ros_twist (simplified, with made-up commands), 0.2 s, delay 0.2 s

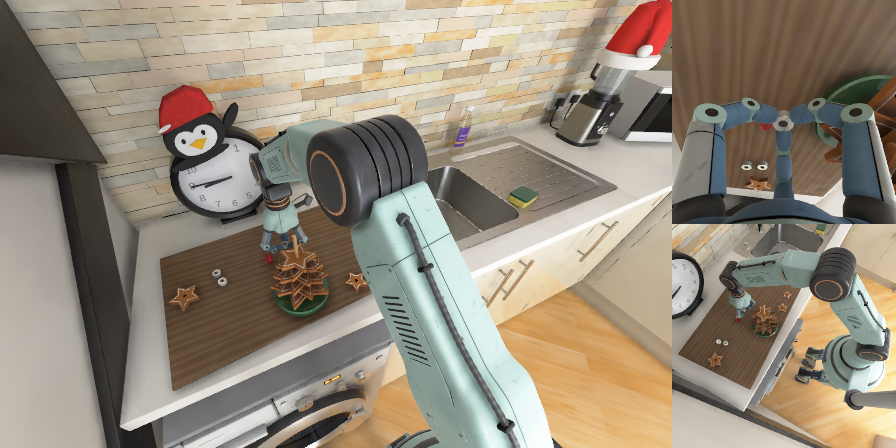R 569 37 975, 0 0 -100, -96 29 0, 17, tips 0 -16 132, 14 8 132, -15 8 132. Base. Camera 45 169 1539, 64 -36 -68, -49 -87 0

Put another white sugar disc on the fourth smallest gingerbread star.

twist: {linear: {x: -0.065, y: 0.005, z: 0.212}, angular: {x: 0.00, y: -0.02, z: -0.39}}
gripper: {position: 0.002}
thumb: {thumb_x: 0.000, thumb_y: 0.000, thumb_z: 0.000}
index: {index_x: 0.000, index_y: 0.000, index_z: 0.000}
middle: {middle_x: 0.000, middle_y: 0.000, middle_z: 0.000}
cmd_vel: {linear: {x: 0.000, y: 0.000}, angular: {z: 0.00}}
